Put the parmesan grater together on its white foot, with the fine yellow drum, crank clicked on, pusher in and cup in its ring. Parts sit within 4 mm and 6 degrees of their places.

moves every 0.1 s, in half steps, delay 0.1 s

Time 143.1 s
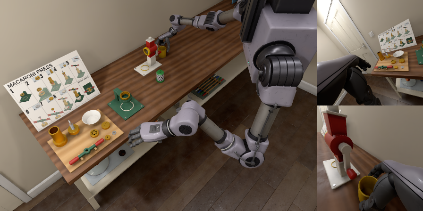C548 R499748606488591459404500528066t515507625i524588626m505587626r489540567l473538559e574672562 L481696379473596511596528493096t515512623i526395624m505394625r484394622l460398603e583704365

Rt500510500i499490500m500490500
Rt500511500i499490500
Rt500501500i500500499m500499500r500500499
Rt501507499i500499499m500497498r500500498l500500499
Rt501513498i500496499m500495498r500500497l500500497
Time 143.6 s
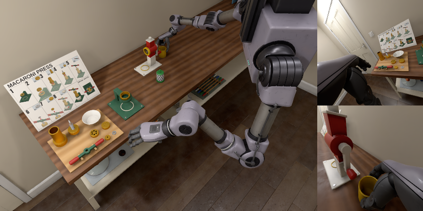C548 R499748606488591459404500528053t514512625i523580625m505580626r489540566l473538559e574672562 L481696379473596511596528493096t515512623i526395624m505394625r484394622l460398603e583704365

Rt501514498i500494500m500494498r500500497
Rt501515498i499492499m500491498r500500497l500500498
Ri499491499r500500497l500500498
Rr500500497l500500498
Rr500500497l500500498
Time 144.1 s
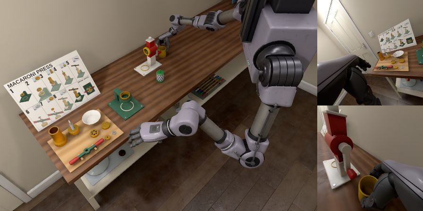C548 R499749606488591459404500528051t515514624i523579625m505579625r489540561l473538555e574672562 L481696379473596511596528493096t515512623i526395624m505394625r484394622l460398603e583704365

hold
R500494500m500492499r500501497l500501498
R501470502
R503442501501498497500
R509424497504486494500r500501499l500501498
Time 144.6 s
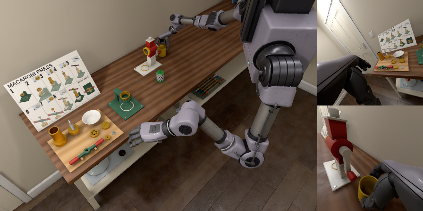C548 R499745606488591459404500528051t515513624i523579625m505579625r488541557l473539552e577672563 L481696379473596511596528493096t515512623i526395624m505394625r484394622l460398603e583704364

R514418487507474491500
R514418468512468492500
R513418445516466492500
R512422424518468496500
R506426413518474502500
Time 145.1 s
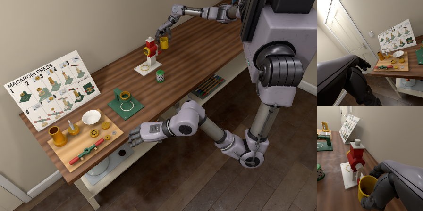C548 R503724598503595469400505505051t515513624i523579625m505579625r488542556l472540551e593666571 L481696379473596511596528493096t515512623i526395624m505394625r484394622l460398603e583704364

R501434404517484507500
R498440397516490509500
R496448396515496512500
R493450393514500516500
R491458389508504518500
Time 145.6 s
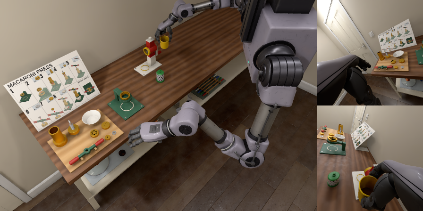C548 R503709574500599485400499495050t515514624i523579625m505579625r488542556l472540551e607647580 L481696379473596511596528493096t515512623i526395624m505394625r484394622l460398603e583704364

R489462383507506519500
R487466390505510520500
R486470397505514520500
R486474403502514518500
R485480408501514516500
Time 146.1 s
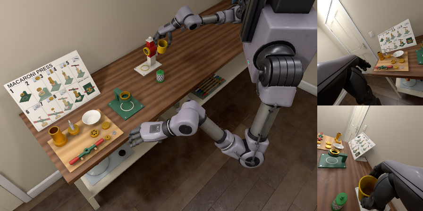C548 R499699546482598493402482502050t515513624i523579625m505579625r488542556l472540551e611667570 L481696379473596511596528493096t515512623i526395624m505394625r484394622l460398603e583704365

R486484416501512515500
R485488420500512513500
R487492439501508508500
R493496467
R497500492500502500500
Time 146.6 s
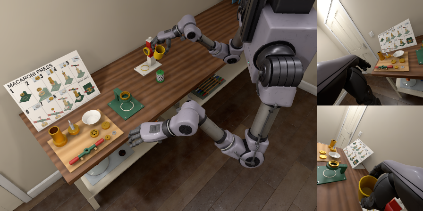C548 R495696527471596495405471512050t515513624i523579625m505579625r488542556l472540551e599703525 L481696379473596510596528493096t515512623i526395624m505394625r484394622l460398603e583704365

hold
R500502500500500500500
hold
R500500500
B502499502
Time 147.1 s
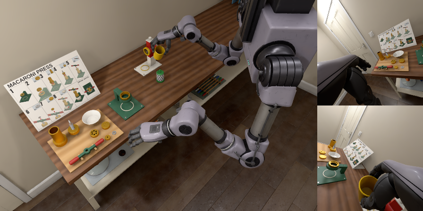C548 R495696527471596496405472512050t515513624i523579625m505579625r488542556l472540551e598704521 L481696379473596511596528493096t515512623i526395624m505394625r484394622l460398603e583704365

B511496510
B524492521
B537488533
B548485543
B556483551
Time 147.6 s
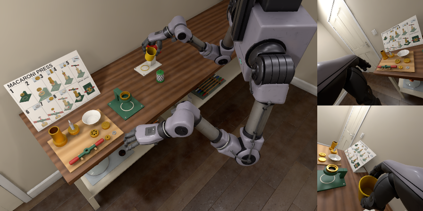C548 R479696524471596494404472505050t515513624i523579625m505579625r488542556l472540551e586704524 L475696375472596509596528500096t515512623i526395624m505394625r484394622l460398603e579704367

B561482555
B562482556
B561482555
B555483550
B547485543
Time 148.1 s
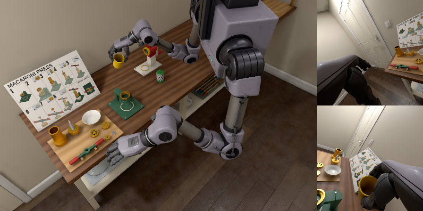C548 R434696508473596488405472487050t515513624i523579625m505579625r488542556l472540551e540704529 L459696362471596503594528519096t515512623i526395624m505394625r484394622l460398603e564704374

B536488534
B524492523
B511497510
hold
hold
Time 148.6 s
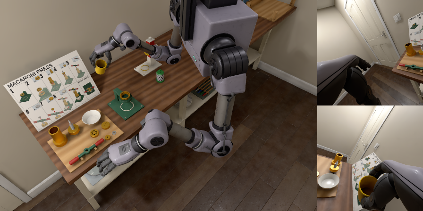C548 R415696498474596486407472478050t515513624i523579625m505579625r488542556l472540551e514704528 L454696355471596501592528527096t515512623i526395624m505394625r484394622l460398603e554704376

hold
hold
hold
R504504505505494496500
R506510513511486490500
R511516519516478486500
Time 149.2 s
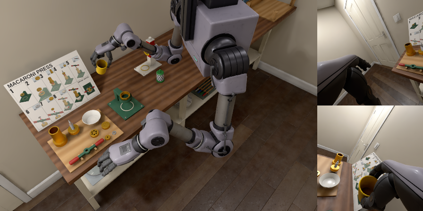C548 R416696499475596486407473477050t515513624i523579625m505579625r488542556l472540551e514704530 L454696355471596500592528527096t515512623i526395624m505394625r484394622l460398603e555704376

R512520521519474483500
R516524522519472481500
R517524524519472481500
R518526528519472481500
R519528530516470480500
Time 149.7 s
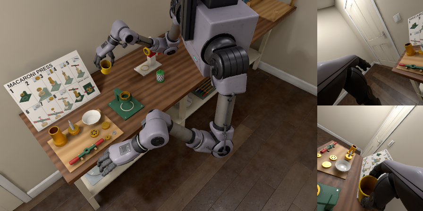C548 R420702505492600499412492453050t515513624i523579625m505579625r488542556l472540551e509697545 L454696355471596501592528527096t515512623i526395624m505394625r484394622l460398603e555704376

R519530531514470480500
R522530535514470480500
R522530535512470479500
R523530536510468480500
R524530540508468480500
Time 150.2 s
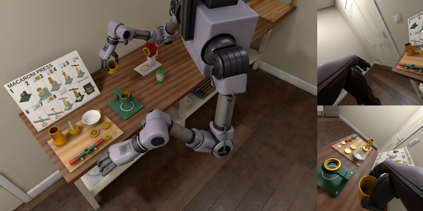C548 R427709513508599512428514432050t515513624i523579625m505579625r488542556l472540551e506688558 L454696355471596501592528527096t515512623i526395624m505394625r484394622l460398603e555704376

R526530540507468478500
R527530541505468479500
R528530543504466480500
R531528546501466478500
R531528546499468479500
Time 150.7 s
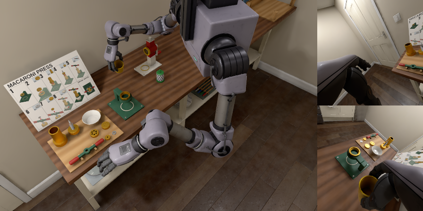C548 R434717524521595522455529416050t515513624i523579625m505579625r488542556l472540551e505679568 L454696355471596501592528527096t515512623i526395624m505394625r484394622l460398603e555704376

R532530550495468479500
R533530552493468479500t500515499i500493500m500491498r500501499
R532530555489468481500
R533530554487468481500
R534530556485470482500
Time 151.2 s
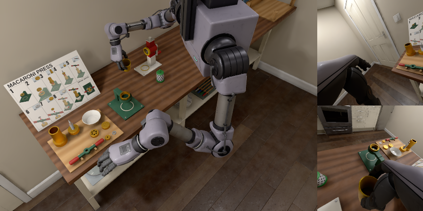C548 R443725537531592525487530406051t514513625i523579626m505579625r488543555l472540551e505672574 L454696355471596501592528527096t515512623i526395624m505394625r484394622l460398603e555704376

R534530556481470483500
R532530557478472486500
R533532558475474488500
R539538563473478490500
R542542562476482491500t502515498i500493499
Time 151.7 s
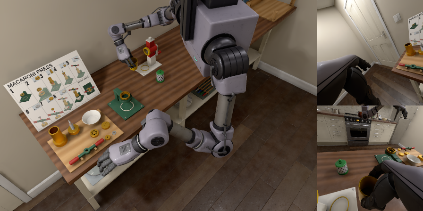C548 R452733552538591517515512402051t514513625i523579626m505579625r488543555l472540551e505670576 L454696355471596501592528527096t515512623i526395624m505394625r484394622l460398603e555704376

R551540556485488494500
R554532547
R550526540
R538522531
R520512516
